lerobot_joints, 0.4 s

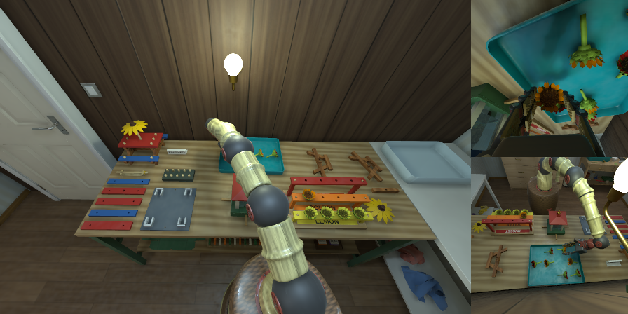R joints 0 61 19 39 -26 84 -43, 748 -120 76, -35 -44 -83, 78 -63 1, 56. Torso joints 236. Base. Camera 58 165 926, 62 -24 -75, -35 -94 0
{"j1.pos": 0.1, "j2.pos": 60.6, "j3.pos": 19.2, "j4.pos": 39.0, "j5.pos": -26.1, "j6.pos": 84.0, "j7.pos": -42.6, "grip.pos": 42, "t1.pos": 236.3, "forward.pos": 0.0, "left.pos": 0.0, "turn_left.pos": 0.0}

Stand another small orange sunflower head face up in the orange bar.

{"j1.pos": 6.5, "j2.pos": 46.5, "j3.pos": 24.5, "j4.pos": 49.6, "j5.pos": -18.6, "j6.pos": 80.4, "j7.pos": -35.7, "grip.pos": 40, "t1.pos": 236.4, "forward.pos": 0.0, "left.pos": -0.2, "turn_left.pos": 0.0}
